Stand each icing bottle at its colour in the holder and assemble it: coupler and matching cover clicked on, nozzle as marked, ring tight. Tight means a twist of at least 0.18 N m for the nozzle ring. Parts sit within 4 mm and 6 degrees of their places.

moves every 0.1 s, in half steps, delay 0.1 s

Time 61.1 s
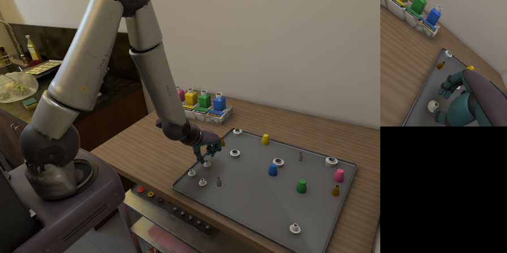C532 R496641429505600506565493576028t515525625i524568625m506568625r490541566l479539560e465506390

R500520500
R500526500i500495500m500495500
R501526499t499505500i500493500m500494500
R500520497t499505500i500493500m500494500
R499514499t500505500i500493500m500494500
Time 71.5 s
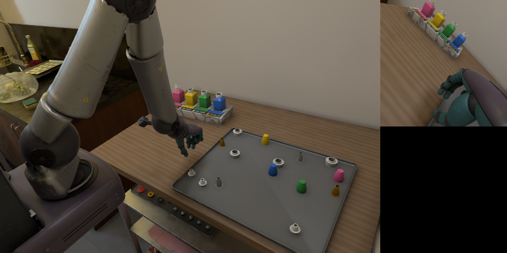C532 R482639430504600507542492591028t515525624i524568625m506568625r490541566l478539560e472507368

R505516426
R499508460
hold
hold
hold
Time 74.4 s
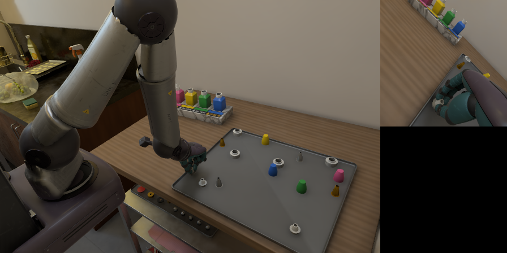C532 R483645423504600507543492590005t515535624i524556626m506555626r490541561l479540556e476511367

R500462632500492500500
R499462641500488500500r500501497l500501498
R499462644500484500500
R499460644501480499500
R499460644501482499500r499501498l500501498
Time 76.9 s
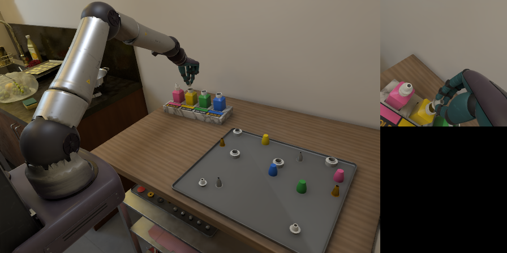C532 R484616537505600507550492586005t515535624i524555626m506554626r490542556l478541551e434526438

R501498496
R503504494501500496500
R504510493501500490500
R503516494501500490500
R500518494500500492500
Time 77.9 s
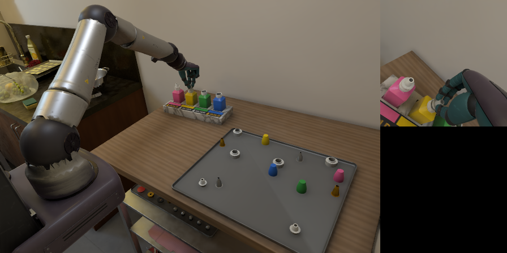C532 R485621537510599507549489586004t515535624i523555625m506554626r490543556l478541551e432528440

hold
hold
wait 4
R500496494
hold
hold
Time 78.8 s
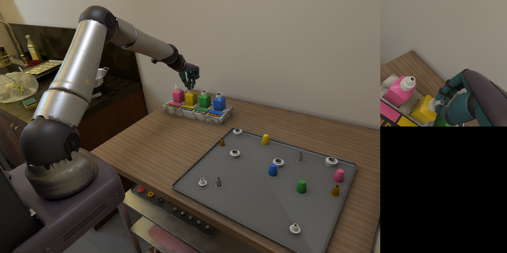C532 R485621537510599507549489586004t515535624i523555625m506554626r490543556l478541551e432528440

hold
Rt500513496i499492497
R501504496t501520493i498489496m500491495
R500508497m500490495
R500512497t502520492i497489495m499489494
R500516497t502520493i497488495
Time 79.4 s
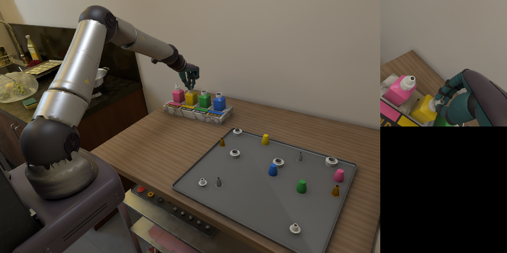C532 R485622537511599507549489586003t515536624i524555626m507554626r490543556l478541551e432529440

R501520496
R501524496
R501528496
R501532496m500491495
R501498499t503521492i497490496
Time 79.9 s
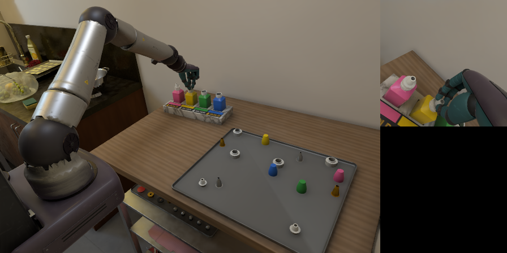C532 R485622537511599508549488586002t514536624i524554625m505552625r490543556l478541551e432530441

R501498496
hold
hold
hold
hold
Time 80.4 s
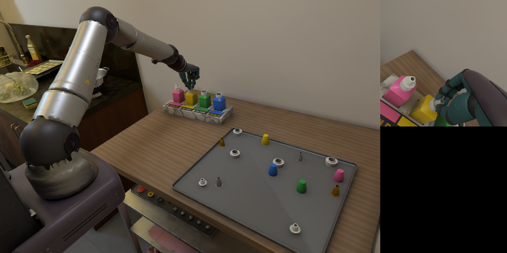C532 R485622537510599507549489586003t515536624i523556626m506553625r490543556l478541551e432529440

R500498494t501513496i499493498m500494497
Rt500502500i500499500m500499500
R501496496t500498500i500502500m500502500
R501492493t500496500i500503500m500504500
R501478479t500492499i501510500m500511499r500499501l500499501
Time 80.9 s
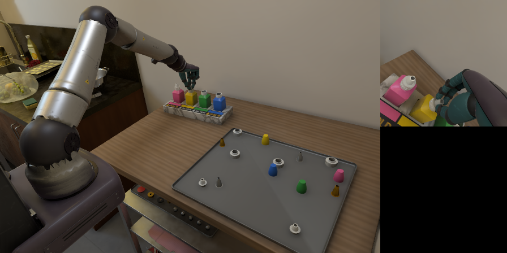C532 R485622536510599507549489586008t515534624i524558626m506555626r490543556l478541551e432529440

R502464455t500489500i500513500m500515499r500499504l501498503
R505470418t500493500i500512498l501498505
R507488384500496503500i499504499m500505500r500499507
R508508363500490503500i499499500
R506518353500486503500r500499505l500500502
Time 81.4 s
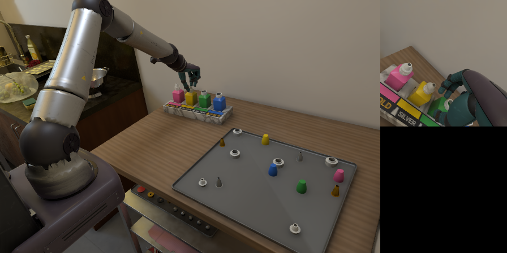C532 R486618520510599507548489587030t515525624i524570625m506569625r490541563l479539556e435516430

R506522350500482503500r500500502
R504522350500480503500i500499500l500500502
R505522351500478503500r500500501
R505522351500478503500l500500502
R505520351500482503500
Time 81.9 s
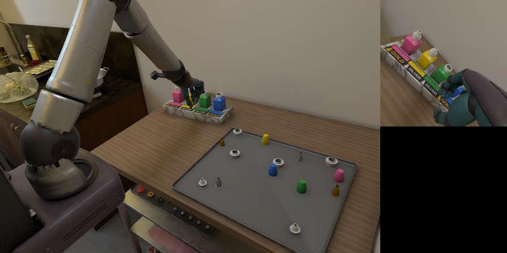C532 R488624491507599508536490593029t515525624i524568626m506569625r490540566l478539558e455507407

R505520351500488503500
R506522353500494503500
R505524354499502504500l501500500
R505526351499508504500
R504526353499512504500
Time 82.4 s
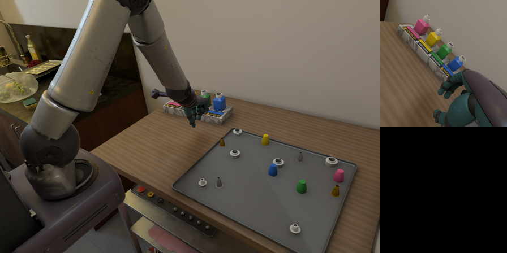C532 R489628461506600508534491594029t515525624i524568626m506569625r490540566l479539559e467505384

R505526351500518503500
R505524351500520503500
R505524351500520503500
R504526353500520503500
R504528353500516503500
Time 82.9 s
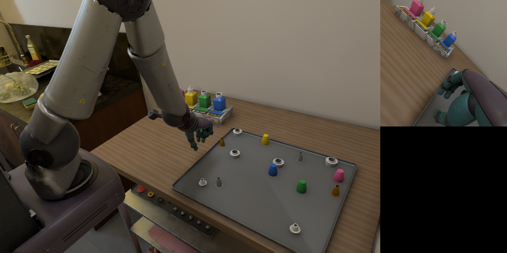C532 R490634431505600508545491589029t515525624i524568626m506569625r490540566l479539559e469505365

R505532357499512501500
R504536375499508501500
R501540401
R499532438
R498520467
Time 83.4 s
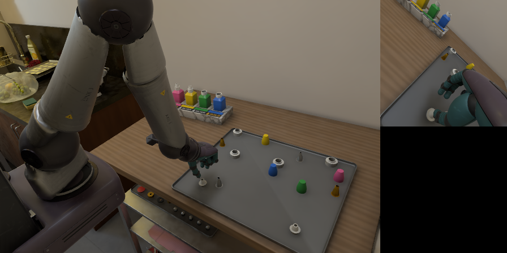C532 R491641408504600507551492586029t515525624i524568626m506569625r490540566l479539559e471510347

R498508487
hold
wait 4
R499500501
hold
hold
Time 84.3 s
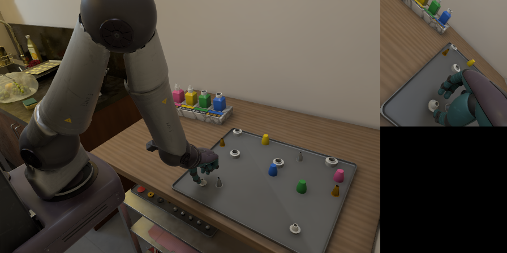C532 R491642407504600507551492586029t515525624i524568626m506569625r490540566l479539559e472511346

hold
R499508501t500504501i500495500m501496501
R500518503
R500524503t500505500i500494500m500495500
R499524501t500506500i500494500m500494500
R497518500t500506500i500494500m500494500
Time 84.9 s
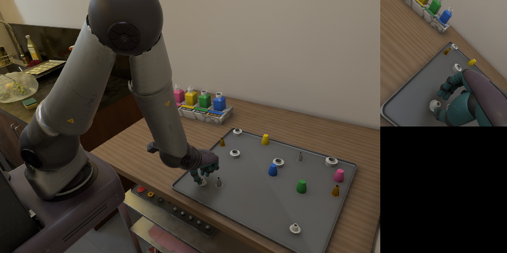C532 R491645407504600507551492586019t515529625i524563626m506564626r490540566l479539559e475513348

R497512500t500505500i500494500m500495500
Rt500506500i500494500m500494500
Rt500506500i500494500m500494500
Rt500501499i500499499m500494499
Rt500505498i499496498m500498498
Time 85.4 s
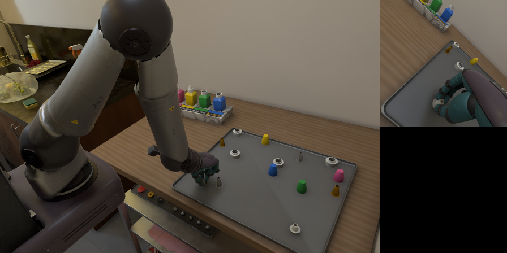C532 R491647407504600507551492586006t515535626i524556627m507556626r490540566l479539559e477515348

Rt501510497i499495498m499497498r500500498l500500499
Rt501514496i499494498m499497498r500500497l500500497
R499498501t501511496l501500497
R499488516t501511497m500496498r500500497
R501476537i498493498m500495498r500500497l501501498
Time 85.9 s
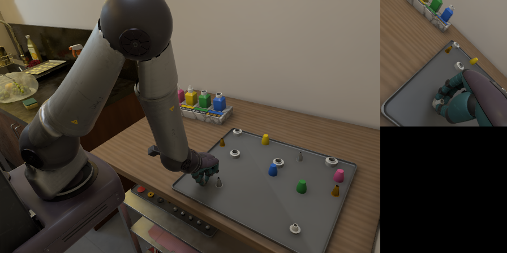C532 R491647407504600507551492586004t515537624i525555626m506556626r490540564l479539557e477514349

R502468569l500500498
R506464598500502500500r500500497l500500498
R509464620t502511496m500495497l500500498
R509464631i498493497r500501497l500501498
R508464636500502500500l500501498
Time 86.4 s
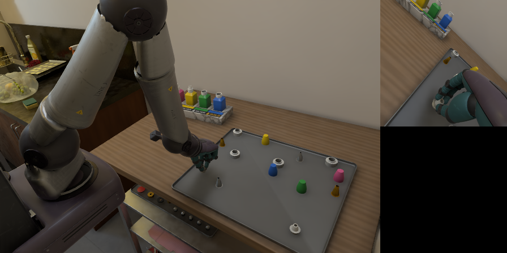C532 R493641424504600507551492585004t514537625i524555626m506556625r490540560l479540553e474509366

R508464636500504500500t503512496r500501498
R506464634r500501498l500501499
R506464634501504499500i498492497l500501499
R506464634501504499500
R508464636501504499500r499501499
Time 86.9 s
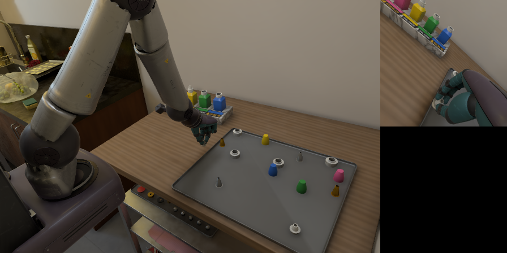C532 R495634451504600506553493584004t515537624i524555626m506556625r490542557l478541551e466506388

R508464636
R508464636501504499500
R508464636
R508464636501504499500
R508464636
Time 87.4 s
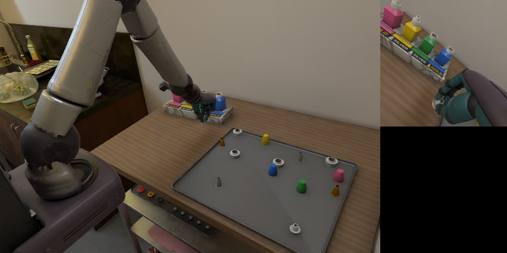C532 R497627478504600506555492583004t515537624i524555626m506556625r490542556l478541551e455507407

R506464634500504500500
R507464633
R507462633501504499500
R509462634
R509464631501504499500
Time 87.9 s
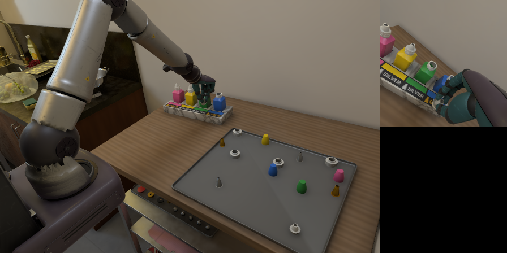C532 R499621506504600506557493582004t515537624i524555626m506556625r490542556l478541551e443515426

R507468619
R506474598
R502482564
hold
hold
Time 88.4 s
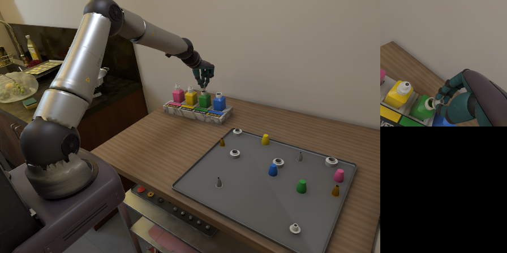C532 R500616527504600506559493581004t515537624i524555626m506556625r490542556l478541551e438525436

hold
hold
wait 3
R503496494
hold
hold
